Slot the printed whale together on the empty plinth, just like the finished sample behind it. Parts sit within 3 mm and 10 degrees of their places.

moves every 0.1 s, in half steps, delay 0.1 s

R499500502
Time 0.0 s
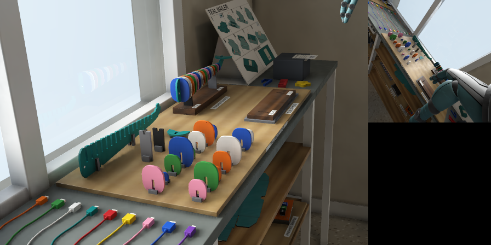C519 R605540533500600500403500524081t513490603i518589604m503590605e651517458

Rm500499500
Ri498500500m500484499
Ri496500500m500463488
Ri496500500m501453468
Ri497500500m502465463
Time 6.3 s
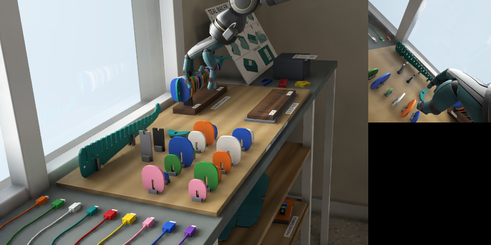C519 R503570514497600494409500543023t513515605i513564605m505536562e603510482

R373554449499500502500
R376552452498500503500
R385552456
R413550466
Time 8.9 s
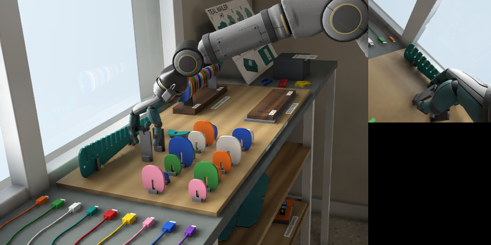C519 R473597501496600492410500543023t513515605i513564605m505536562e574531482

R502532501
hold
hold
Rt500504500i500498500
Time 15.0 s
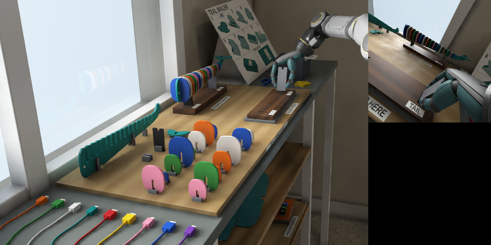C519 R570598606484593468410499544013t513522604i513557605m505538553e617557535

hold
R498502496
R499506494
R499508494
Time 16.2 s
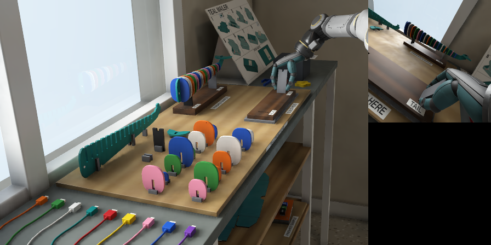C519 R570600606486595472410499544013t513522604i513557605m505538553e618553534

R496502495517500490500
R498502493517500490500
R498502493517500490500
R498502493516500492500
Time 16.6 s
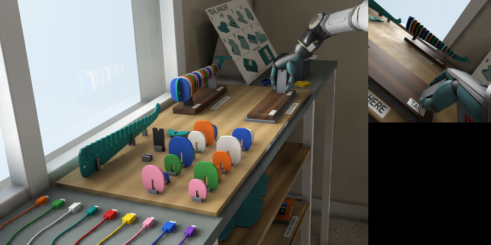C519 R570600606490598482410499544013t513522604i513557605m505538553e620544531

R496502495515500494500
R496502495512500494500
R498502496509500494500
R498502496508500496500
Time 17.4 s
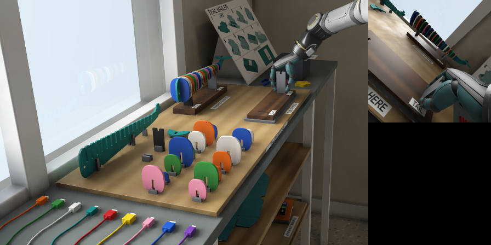C519 R570600605495600493410499544013t513522604i513557605m505538553e620536527

R499506502
R499508502
hold
R499502502t500510498i502489498
Rt500503499i501496499
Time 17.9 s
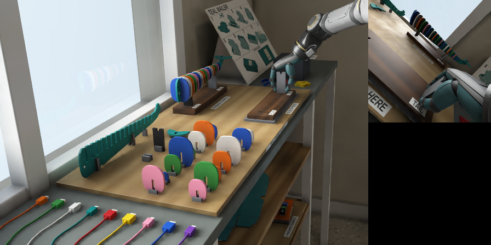C519 R570601605495600493410499544013t513522604i513557605m505538553e620536527

Rt500499500i500501500
Rt500499500
Rt500499500i500502500
Rt500498500i500502500
Rt500496500i500504500
Ri500502500
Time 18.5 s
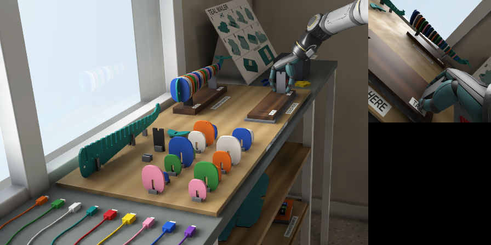C519 R570601605495600493410499544016t513520604i513560605m505538553e620537527

hold
Rt500499500
R500496500t500497500i500501500m500500501
R500486500t500496500i500503500m500499504
R500472500498500499500t500496500i500504500m500500505
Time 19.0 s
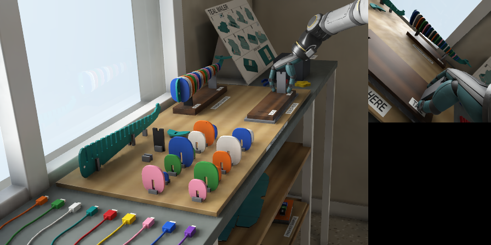C519 R570601605495600492410499544021t512516604i513562605m505538553e620537527

R503456500m500500505
R503446500m500500505
R503446500
R500456497m500500503
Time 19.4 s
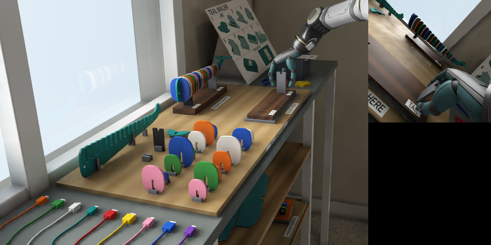C519 R570595605496600492410500544026t512513604i513566605m505537559e620535527

R497474488
R494488481m500500501
R494496481
hold
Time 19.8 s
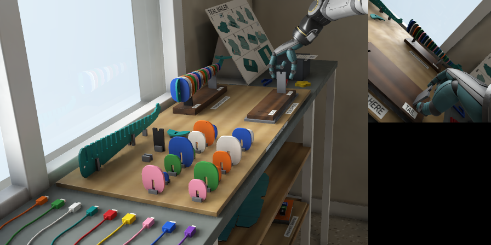C519 R570590604496600492410500544026t512513604i513566605m505537562e620533525

hold
R500500497
hold
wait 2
R500506500500500497500
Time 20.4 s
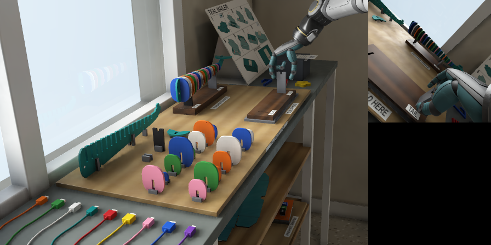C519 R570590602496600492410500544026t512513604i513566605m505537562e620531524

R498512499500502497500
R500516500
R500516500
R503516500
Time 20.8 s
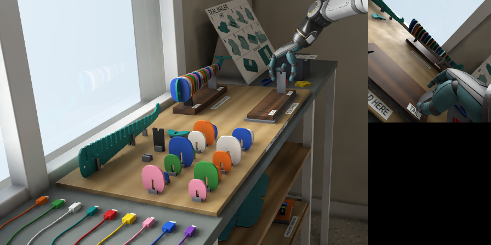C519 R570591602497600492410501544026t512513604i513566605m505537562e620531524

R503522500
R503526500
R503528500
R503524500m500499500
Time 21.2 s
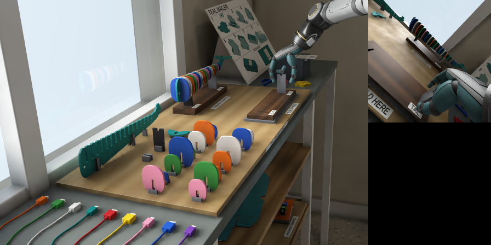C519 R570593602497600492410500544027t512513604i513566605m505537562e620532524

hold
Rm500499501
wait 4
R501496498m500499502
R500472497t500502500i500497500m500500501
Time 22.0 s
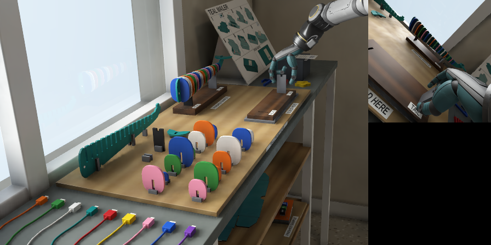C519 R570594602496600493410499544026t512513604i513566605m505537562e621532524

R488444486t500504500i500496500
R469424471t501510499i501491499m500500498
R441438445t501515498i501487498m500500497
R416466422t500498500i500502500m500501500
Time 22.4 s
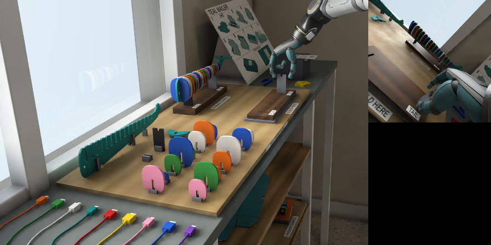C519 R569587600497600492410501544020t513517604i513562605m505536562e620529522

R402488408i499506501m500500501
R395500400
R393502399
R393504399
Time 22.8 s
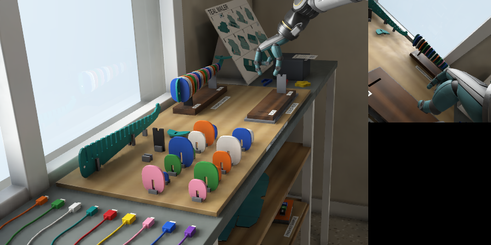C519 R554583587497600492410501544021t513516604i513563605m505536562e616521514

R392504398
R392504398
R390504400
R392504401
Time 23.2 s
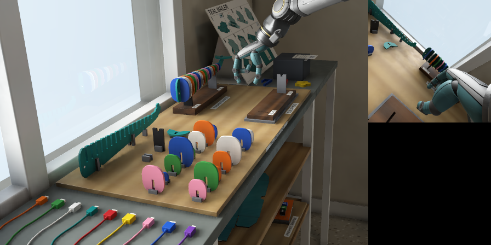C519 R537584570497600492410501544022t513515604i513563605m505536562e610517506

R392502401500498503500
R393502399
R393502399
R393504399
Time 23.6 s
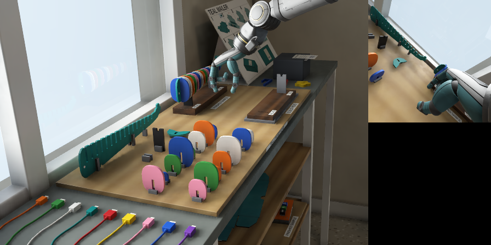C519 R520584554497600492410500544022t513515604i513563605m505536562e604516501

R392504401
R393504399
R392502401
R393504399
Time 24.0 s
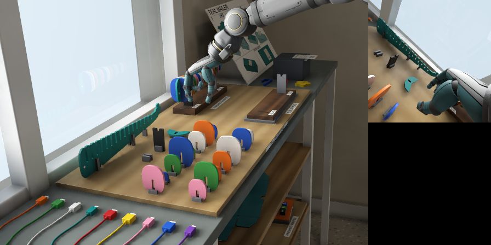C519 R502585538496600492410500544022t513515604i513563605m505536562e595518496

R395506403
R402510408
R424518428
R449526451
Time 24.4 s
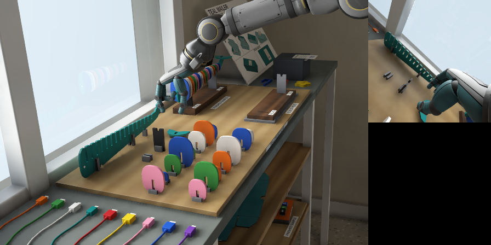C519 R486586522496600492410500544022t513515604i513563605m505536562e584523491

R474522475
R488514489
hold
hold
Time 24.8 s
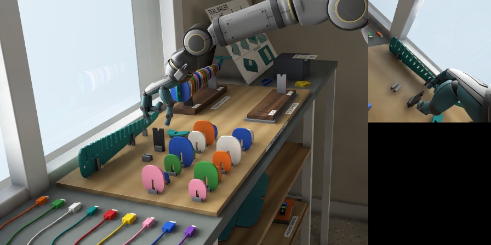C519 R479589515496600492410500544022t513515604i513563605m505536562e579527488

hold
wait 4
R502500504
hold
hold
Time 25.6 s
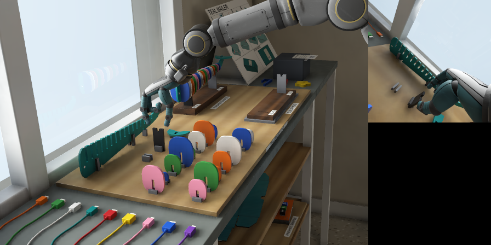C519 R479590515496600492410500544022t513515604i513563605m505536562e579527488

R502498501
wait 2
R500516500
R500536500
R501554498
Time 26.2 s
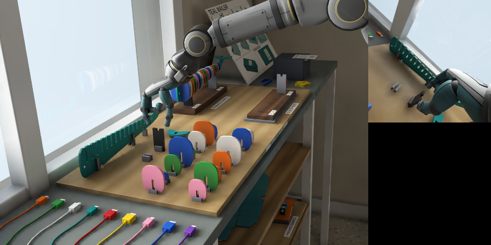C519 R479591515496600492410500544022t513515604i513563605m505536562e579527488

R501560498
R501558498
R500552500
R500536500
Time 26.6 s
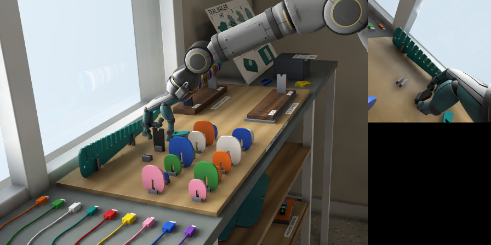C519 R479600515496600492410500544022t513515604i513563605m505536562e577529488

R502518501500502500500
hold
Rt500503500i500497500
Rt500505500i500495500
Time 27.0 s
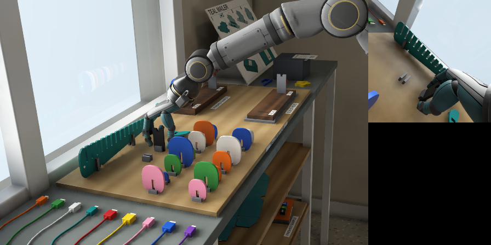C519 R479603515496600492410500544022t513515604i513563605m505536562e576530488

hold
Rt500504500i500495500
Rt500503500i500495500
Rt500500501i500497500
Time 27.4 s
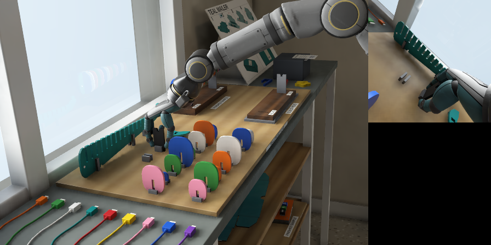C519 R479603515496600492410500544015t513519604i513558605m505536562e576530488

Rt500504500i501495499
Rt501510498i502490497m500500498
Rt501515496i502487496m500500497
hold
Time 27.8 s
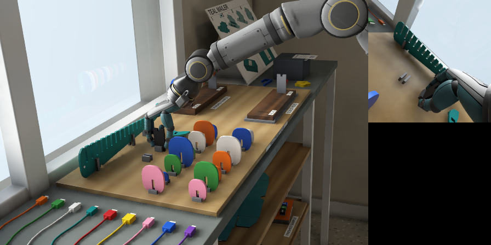C519 R479603515496600492410500544014t513520605i513556605m505536561e576530488

Rt501516496i501486496m500500497
Rt501515496
Rm500500497
hold
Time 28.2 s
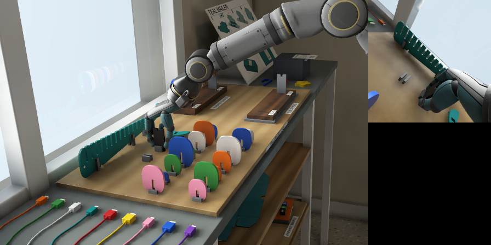C519 R479603515496600492410500544013t513521604i512556605m505536558e576530488

hold
R500480500m500500498
R504458501
R523434500
R550418497497500500500m500501498
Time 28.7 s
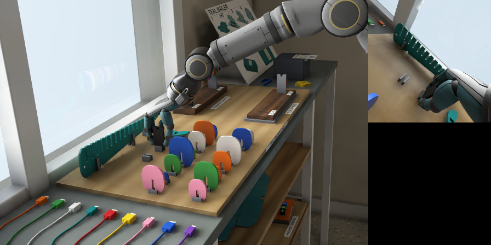C519 R479601515496600492410500544013t513521604i512556605m505536555e577529488

R582420494493500502500
R607426491492500504500
R626444490492500504500
R637462491490500503500
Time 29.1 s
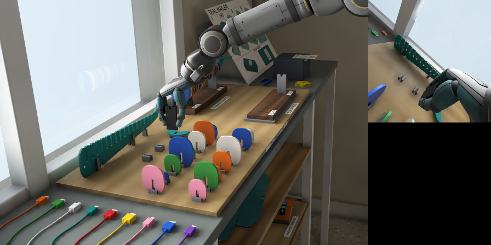C519 R490589514495599490410500544013t513521604i512556605m505537553e588519487

R642478505489500504500
R642492522488498503500
R641506539489500504500
R634516551489500504500
